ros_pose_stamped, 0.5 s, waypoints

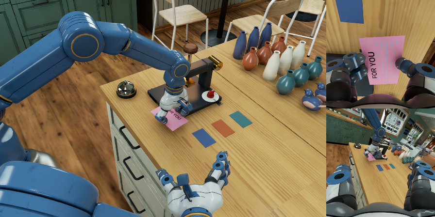R 401 -247 263, 56 82 -14, 81 -50 32, 115, tips 0 -72 116, 15 70 117, -15 70 117. L 583 85 62, -1 0 -100, -99 -13 1, 53, tips 0 39 110, 15 -37 111, -15 -37 111. Camera 132 -525 804, 41 61 -68, 84 -54 2
right_pose: {position: {x: 0.4008, y: -0.2469, z: 0.2631}, orientation: {x: -0.600, y: -0.457, z: -0.623, w: 0.207}}
right_gripper: {position: 0.1146}
right_thumb: {thumb_x: 0.0000, thumb_y: -0.0716, thumb_z: 0.1158}
right_index: {index_x: 0.0153, index_y: 0.0704, index_z: 0.1174}
right_middle: {middle_x: -0.0153, middle_y: 0.0704, middle_z: 0.1174}
left_pose: {position: {x: 0.5827, y: 0.0852, z: 0.0619}, orientation: {x: 0.752, y: -0.660, z: -0.001, w: 0.003}}
left_gripper: {position: 0.0532}
left_thumb: {thumb_x: 0.0000, thumb_y: 0.0391, thumb_z: 0.1104}
left_index: {index_x: 0.0150, index_y: -0.0367, index_z: 0.1110}
left_middle: {middle_x: -0.0148, middle_y: -0.0367, middle_z: 0.1112}

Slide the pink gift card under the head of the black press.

right_pose: {position: {x: 0.4010, y: -0.2467, z: 0.2630}, orientation: {x: -0.600, y: -0.457, z: -0.623, w: 0.207}}
left_pose: {position: {x: 0.6176, y: 0.1712, z: 0.0552}, orientation: {x: 0.707, y: -0.708, z: -0.001, w: 0.000}}
left_gripper: {position: 0.0387}
left_thumb: {thumb_x: 0.0000, thumb_y: 0.0347, thumb_z: 0.1094}
left_index: {index_x: 0.0147, index_y: -0.0330, index_z: 0.1098}
left_middle: {middle_x: -0.0149, middle_y: -0.0319, middle_z: 0.1098}
